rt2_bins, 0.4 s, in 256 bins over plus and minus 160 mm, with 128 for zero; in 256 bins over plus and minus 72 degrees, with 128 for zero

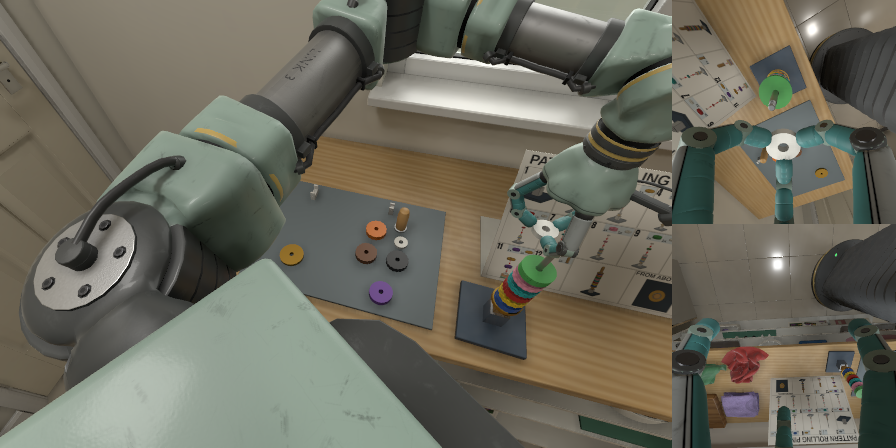R 385 -402 464, 0 0 -100, 0 100 0, 142, tips 0 -82 147, 71 41 147, -71 41 147. L 486 60 307, -1 0 -100, -82 -57 1, 28, tips 0 22 132, 19 -11 131, -19 -11 132. Base. Head 48 52. Camera 76 54 694, 40 45 -79, 74 -67 0

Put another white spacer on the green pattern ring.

0 128 128 128 128 128 128 0 128 128 128 128 128 128 128 128 128 133 121 128 129 127 128 232 128 128 128 128 128 128 128 128 128 128 128 128 128 128
